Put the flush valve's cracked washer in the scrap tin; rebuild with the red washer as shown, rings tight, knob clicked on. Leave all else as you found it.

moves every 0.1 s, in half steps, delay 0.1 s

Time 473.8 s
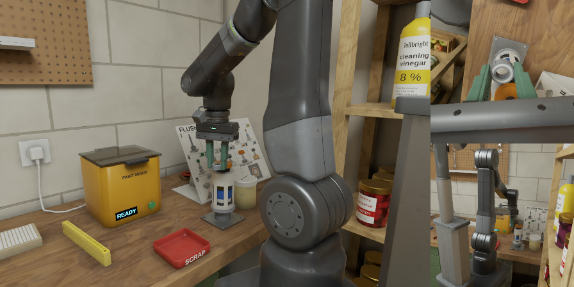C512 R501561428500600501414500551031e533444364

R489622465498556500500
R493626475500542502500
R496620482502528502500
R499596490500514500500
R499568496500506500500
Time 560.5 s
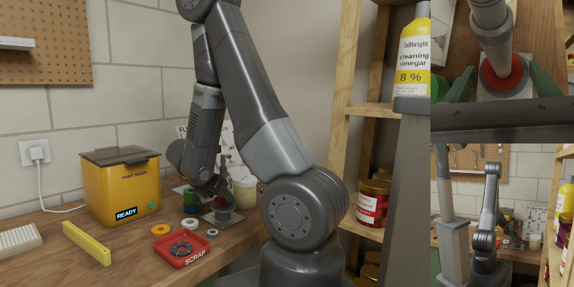C512 R505587442543573553577501437073e498458390

R431482451500498498500
R414510449502498498500
R407532454504498497500
R412542463502498498500
R434540473502498498500
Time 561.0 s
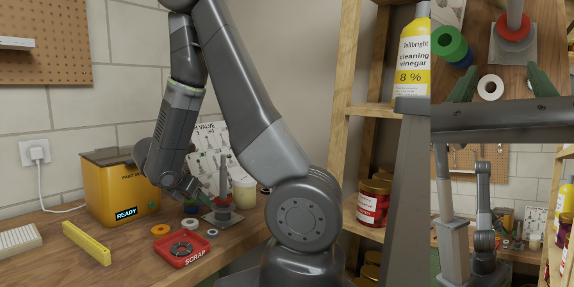C512 R484586429543571555578500438067e483462376

R457530482
R481514491
R496504499
hold
hold
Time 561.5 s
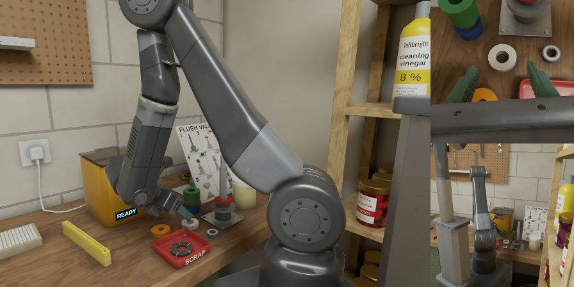C512 R475592425544570556579500438067e476466374

R512516513
R522532527
R529540534
R526538531
R522532525
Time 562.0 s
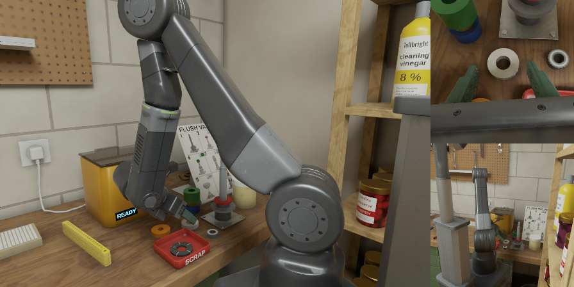C512 R479598430544571556579500438067e474469381

R517522518
R511512509
hold
hold
hold
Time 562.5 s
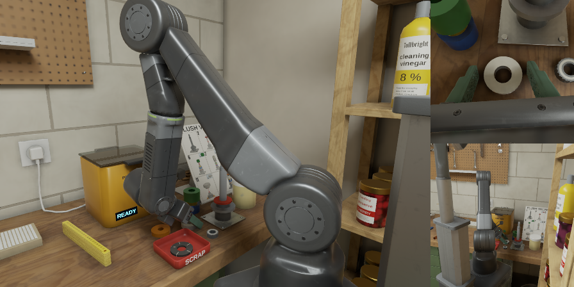C512 R482603434544571556579500438067e472473387

R502498500500500500477
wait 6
R502498500500500500492
hold
hold
R502484498
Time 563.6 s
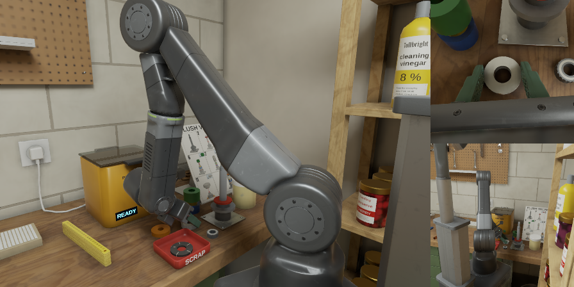C512 R482603434544571556579500438050e472473387

R502462500
R504430499
R506404501
R512384502
R519378506
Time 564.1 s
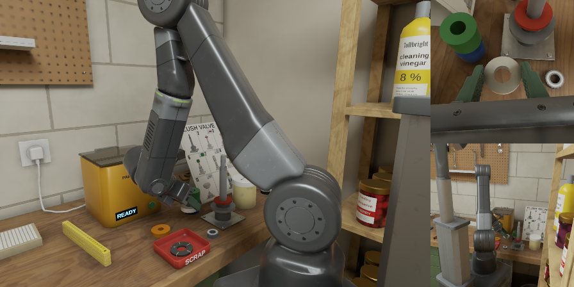C512 R483586434543571556579500438050e483463381

R525376509
R534378514
R547384520
R562394524
R577418532502504500500
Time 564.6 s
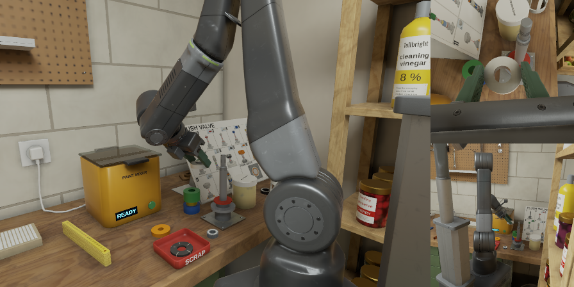C512 R493552439543571555579500439050e519446367

R585446535
R566484527500502498500
R539510517500502498500
R515516508
hold
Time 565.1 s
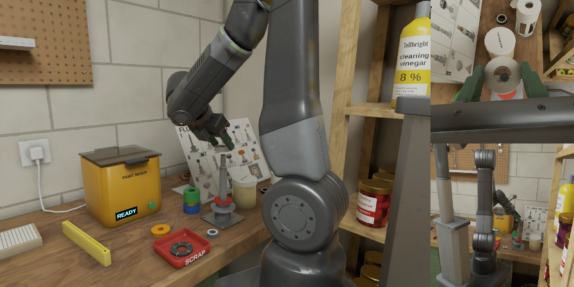C512 R507547444545571554577500437050e528444364

hold
hold
R500520500
R500538500
R500548500
R502546500
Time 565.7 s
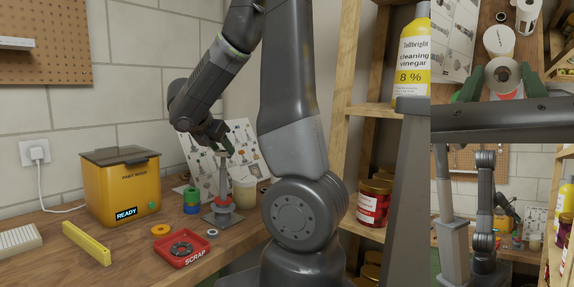C512 R507551445545571555577500437050e525445367

R502536498
R500526498
R500520498
R502518500
R502510500
